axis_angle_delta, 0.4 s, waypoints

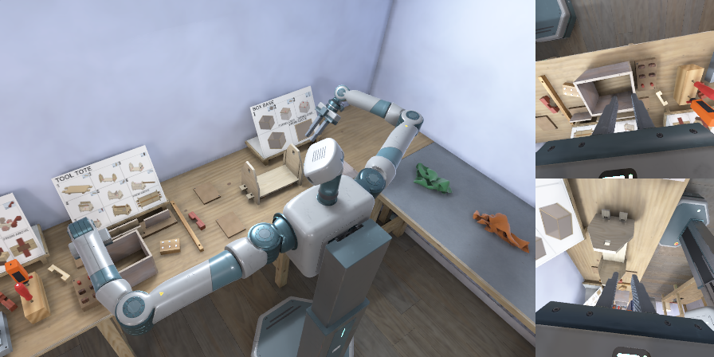R 553 -369 1183, 4 64 -77, -100 5 -1, 30. L 479 709 1124, 28 -2 -96, 2 100 -1, 32. Base. Camera -495 649 2342, 57 -41 -71, -57 -82 3

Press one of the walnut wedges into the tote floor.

right position: 0.0 0.0 0.0
left position: -1.6 7.9 -7.0; rotation: 0.14 -0.96 0.23 2.7
base: 0.0 0.0 0.0
